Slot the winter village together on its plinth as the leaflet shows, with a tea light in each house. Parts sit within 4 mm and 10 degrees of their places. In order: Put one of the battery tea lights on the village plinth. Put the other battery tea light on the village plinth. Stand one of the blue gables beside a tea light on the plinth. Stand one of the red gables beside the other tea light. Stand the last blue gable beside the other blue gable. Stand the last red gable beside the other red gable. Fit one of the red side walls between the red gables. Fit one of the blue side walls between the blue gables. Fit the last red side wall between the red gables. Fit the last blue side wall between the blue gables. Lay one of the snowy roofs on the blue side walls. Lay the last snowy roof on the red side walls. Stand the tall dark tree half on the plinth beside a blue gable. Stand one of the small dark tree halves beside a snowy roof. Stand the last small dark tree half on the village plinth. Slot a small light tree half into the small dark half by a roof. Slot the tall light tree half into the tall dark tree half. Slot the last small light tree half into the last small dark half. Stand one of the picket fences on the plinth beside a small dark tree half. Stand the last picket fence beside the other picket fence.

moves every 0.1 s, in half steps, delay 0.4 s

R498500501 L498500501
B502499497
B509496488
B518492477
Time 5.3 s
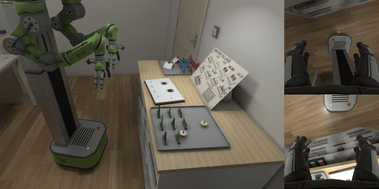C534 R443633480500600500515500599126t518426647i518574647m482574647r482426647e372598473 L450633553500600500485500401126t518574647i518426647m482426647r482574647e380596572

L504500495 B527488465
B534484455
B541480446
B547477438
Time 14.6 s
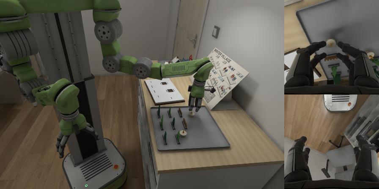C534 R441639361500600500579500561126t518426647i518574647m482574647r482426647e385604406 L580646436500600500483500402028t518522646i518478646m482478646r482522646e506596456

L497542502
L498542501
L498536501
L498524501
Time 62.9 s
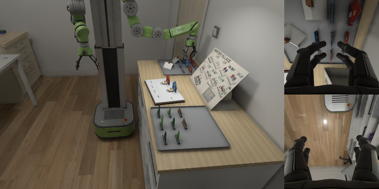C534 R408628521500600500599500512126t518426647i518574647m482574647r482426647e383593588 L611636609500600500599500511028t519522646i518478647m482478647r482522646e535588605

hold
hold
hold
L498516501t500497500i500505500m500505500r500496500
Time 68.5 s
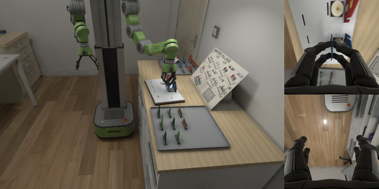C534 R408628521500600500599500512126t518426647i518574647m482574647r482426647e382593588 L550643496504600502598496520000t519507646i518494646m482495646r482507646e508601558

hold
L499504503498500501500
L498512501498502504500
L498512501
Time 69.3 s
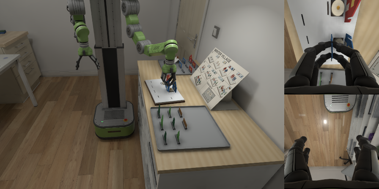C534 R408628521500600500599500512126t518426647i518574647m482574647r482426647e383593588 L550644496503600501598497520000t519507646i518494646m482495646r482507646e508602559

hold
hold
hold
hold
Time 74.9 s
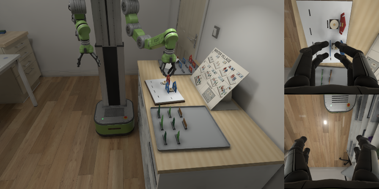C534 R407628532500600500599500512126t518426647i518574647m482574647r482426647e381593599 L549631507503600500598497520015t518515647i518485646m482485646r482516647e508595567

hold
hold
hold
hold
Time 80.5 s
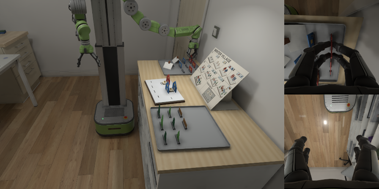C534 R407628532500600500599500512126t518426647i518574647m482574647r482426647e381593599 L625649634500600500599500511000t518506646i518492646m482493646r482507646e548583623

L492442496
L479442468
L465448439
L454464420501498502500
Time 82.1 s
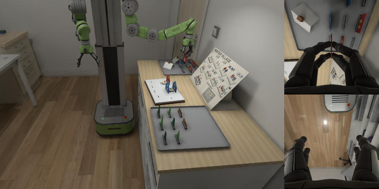C534 R407628532500600500599500512126t518426647i518574647m482574647r482426647e381593599 L597628587501600500599499515000t518505646i518493646m482493646r482506646e525591602

L431486416499498503500
L430486415499498503500
L428486416498498501500
L427488419498496501500
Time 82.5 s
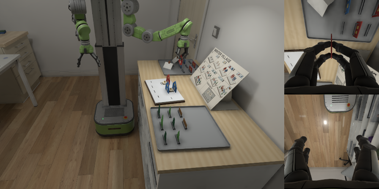C534 R407628532500600500599500512126t518426647i518574647m482574647r482426647e381593599 L583626568502600501599498516000t518505646i518493646m482493646r482506646e516591596

L426488420
L427490421500498500500
L429500425
L439534437
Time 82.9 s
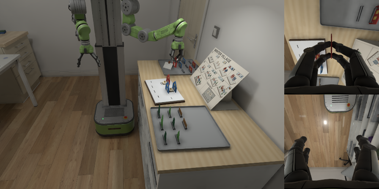C534 R407628532500600500599500512126t518426647i518574647m482574647r482426647e381593599 L568623549501600501598499518000t518505646i518493646m482494646r482506646e509589591

L455568453498498501500
L466580467
L475574476
L483554485
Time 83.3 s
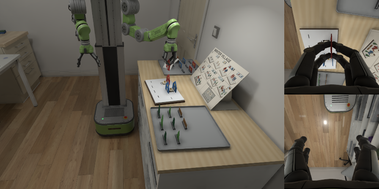C534 R407628532500600500599500512126t518426647i518574647m482574647r482426647e381593599 L552622532501600501598498520000t518505646i518493646m482494646r482506646e503587584

L487534492
L492516498
L496504501
Le492456513
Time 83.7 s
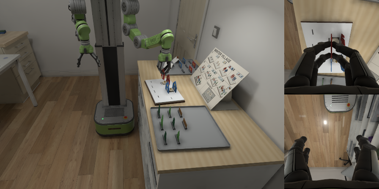C534 R407628532500600500599500512126t518426647i518574647m482574647r482426647e381593599 L545636523501600501598499521000t518505646i518493646m482494646r482506646e501600581

hold
hold
L498502501498500501500
L499506498498502501500
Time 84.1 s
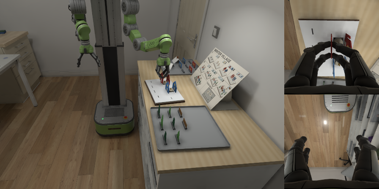C534 R407628532500600500599500512126t518426647i518574647m482574647r482426647e381593599 L542642521501600501598499520000t518505646i518493646m482494646r482506646e500603581

L499508498
L498506501
L499508503
L499510503
L498510501
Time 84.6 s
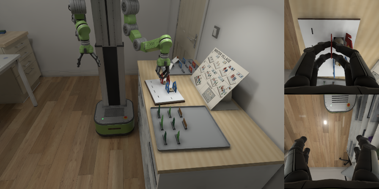C534 R407628532500600500599500512126t518426647i518574647m482574647r482426647e381593599 L543644521500600500598500520000t518505646i518493646m482494646r482506646e500604581

L498510501
hold
L498500501
hold
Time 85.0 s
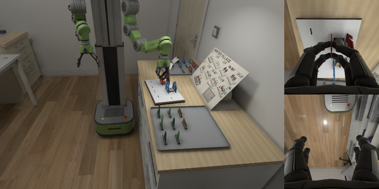C534 R407628532500600500599500512126t518426647i518574647m482574647r482426647e381593599 L543646521500600500598500520000t518505646i518493646m482494646r482506646e500605582

hold
hold
hold
hold
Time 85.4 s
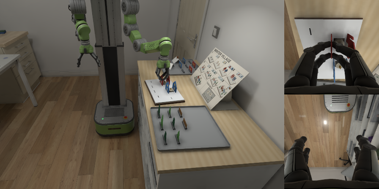C534 R407628532500600500599500512126t518426647i518574647m482574647r482426647e381593599 L543647521500600500598500520000t518505646i518493646m482494646r482506646e500606582

hold
hold
hold
hold
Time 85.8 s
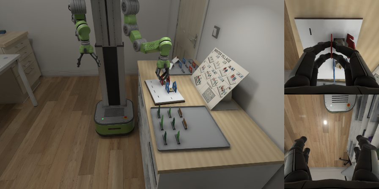C534 R407628532500600500599500512126t518426647i518574647m482574647r482426647e381593599 L543647521500600500598500520000t518505646i518493646m482494646r482506646e500606582

hold
hold
hold
hold
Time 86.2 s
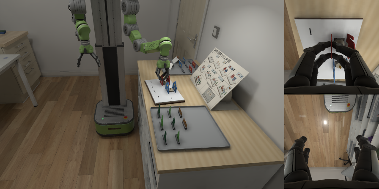C534 R407628532500600500599500512126t518426647i518574647m482574647r482426647e381593599 L543647521500600500598500520000t518505646i518493646m482494646r482506646e500606582

hold
hold
hold
hold
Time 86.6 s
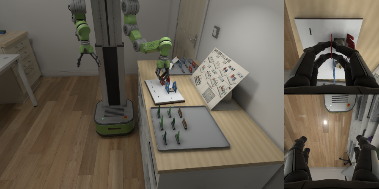C534 R407628532500600500599500512126t518426647i518574647m482574647r482426647e381593599 L543647521500600500598500520000t518505646i518493646m482494646r482506646e500606582

hold
Lt500481489i500529482m500529481r500472482
Lt500492496i500513494m500513494r500487494
Lt500501500i500500501m500500501r500500501
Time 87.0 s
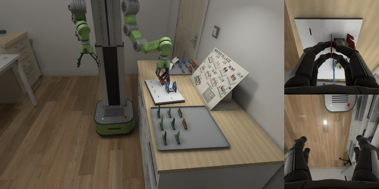C534 R407628532500600500599500512126t518426647i518574647m482574647r482426647e381593599 L543647521500600500598500520000t518505646i518493646m482494646r482506646e500606582

Lt500501500i500499500m500499500r500501500
Lt500501500i500498500m500499500r500501500
Lt500501499i500498499m500498499r500501499
Lt500504499i500496499m500496499r500504499
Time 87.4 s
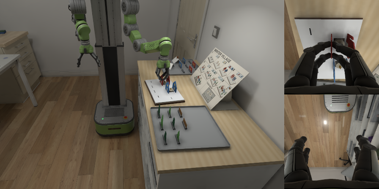C534 R407628532500600500599500512126t518426647i518574647m482574647r482426647e381593599 L543647521500600500598500520000t518506646i518493646m482493646r482507646e500606582

Lt500511500i500489500m500489500r500511500
Li500491500m500491500
Lt500507501i500494501r500507501
hold
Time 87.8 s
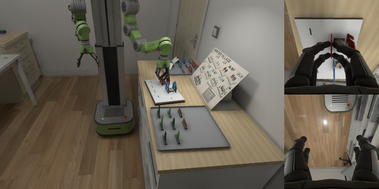C534 R407628532500600500599500512126t518426647i518574647m482574647r482426647e381593599 L543647521500600500598500520003t518508646i518490646m482491646r482509646e500606582

hold
L499494503
L498478501
L498458501
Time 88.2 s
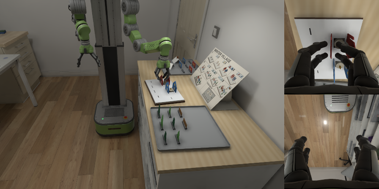C534 R407628532500600500599500512126t518426647i518574647m482574647r482426647e381593599 L543647521500600500598500520022t518518646i518481646m482482646r482518647e500606582

L505436508
L517422518
L540440536500502500500
L565472555
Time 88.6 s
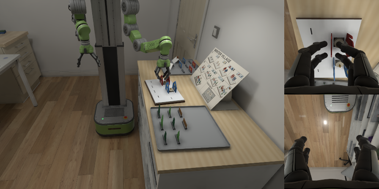C534 R407628532500600500599500512126t518426647i518574647m482574647r482426647e381593599 L543644521500600500598500520022t518519646i518481647m482481646r482519647e500605582

L578496568500502500500
L581504569500504500500
L580510567
L577514566502502499500
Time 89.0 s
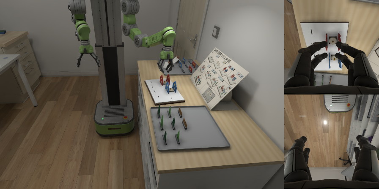C534 R407628532500600500599500512126t518426647i518574647m482574647r482426647e381593599 L549631526501600500598500519022t518519646i518481647m482481646r482519647e503596582

L576516568502502499500
L576516568499504498500
L577518566
L577516566501502497500
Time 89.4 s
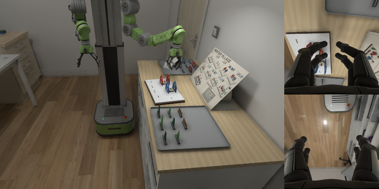C534 R407628532500600500599500512126t518426647i518574647m482574647r482426647e381593599 L567633541500600500599500517022t518519646i518481647m482481646r482519647e509595586

L577516566502502499500
L577516566502504499500
L577516566
L574516566501502497500
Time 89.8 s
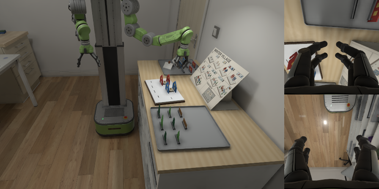C534 R407628532500600500599500512126t518426647i518574647m482574647r482426647e381593599 L584637555500600499599501515022t518519646i518481647m482481646r482519647e518596590

L567514559
L556514549499502498500
L540514536
L525516524501502497500
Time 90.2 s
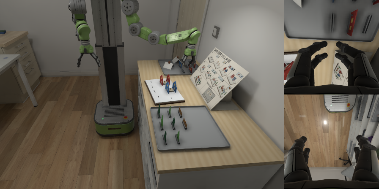C534 R407628532500600500599500512126t518426647i518574647m482574647r482426647e381593599 L602641569499600500599501512022t518519646i518481647m482481646r482519647e529593594

L510510512
hold
L498498501
hold
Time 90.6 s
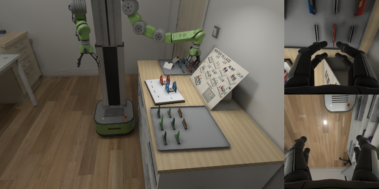C534 R407628532500600500599500512126t518426647i518574647m482574647r482426647e381593599 L613645579499600500599501511022t518519646i518481647m482481646r482519647e538590597

hold
hold
hold
hold
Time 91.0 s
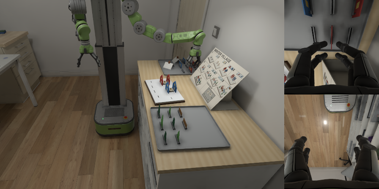C534 R407628532500600500599500512126t518426647i518574647m482574647r482426647e381593599 L614646579500600500599500511022t518519646i518481647m482481646r482519647e539590598

hold
hold
hold
L497514499t500498500i500503500m500502501r500497500
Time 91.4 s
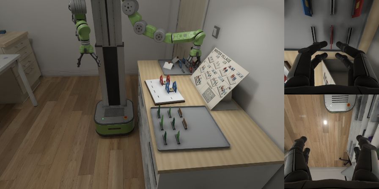C534 R407628532500600500599500512126t518426647i518574647m482574647r482426647e381593599 L614646579500600500599500511022t518519646i518481647m482481646r482519647e539590598

L498532497t500495500i500505500m500504501r500495500
L498534497r500494500
L498524501499500498500t500495500i500505500m500506500r500494500
L497512502t500495500i500505500m500506500r500494500
